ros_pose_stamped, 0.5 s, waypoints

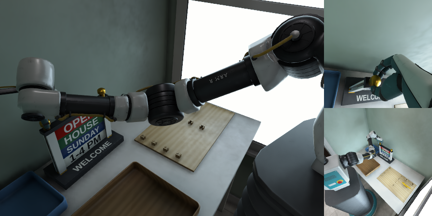R 447 -633 257, 1 1 -100, -8 -100 -1, 22, tips 14 27 124, 24 65 125, 6 64 125, -10 41 58, -22 41 52. Base. Camera 478 -3 698, -49 -65 -58, -81 58 3
pose: {position: {x: 0.4469, y: -0.6325, z: 0.2567}, orientation: {x: -0.999, y: 0.041, z: -0.003, w: 0.003}}
gripper: {position: 0.0222}
thumb: {thumb_x: 0.0136, thumb_y: 0.0270, thumb_z: 0.1244}
index: {index_x: 0.0238, index_y: 0.0649, index_z: 0.1249}
middle: {middle_x: 0.0061, middle_y: 0.0637, middle_z: 0.1249}
ring: {ring_x: -0.0097, ring_y: 0.0408, ring_z: 0.0576}
little: {little_x: -0.0216, little_y: 0.0406, little_z: 0.0525}
base: {forward: 0.0000, left: 0.0000, turn_left: 0.000}

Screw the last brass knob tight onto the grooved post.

pose: {position: {x: 0.4475, y: -0.6320, z: 0.2556}, orientation: {x: -0.958, y: 0.286, z: 0.002, w: 0.002}}
gripper: {position: 0.0081}
thumb: {thumb_x: 0.0167, thumb_y: 0.0364, thumb_z: 0.1226}
index: {index_x: 0.0232, index_y: 0.0637, index_z: 0.1251}
middle: {middle_x: 0.0060, middle_y: 0.0615, middle_z: 0.1243}
ring: {ring_x: -0.0097, ring_y: 0.0421, ring_z: 0.0580}
little: {little_x: -0.0217, little_y: 0.0410, little_z: 0.0528}
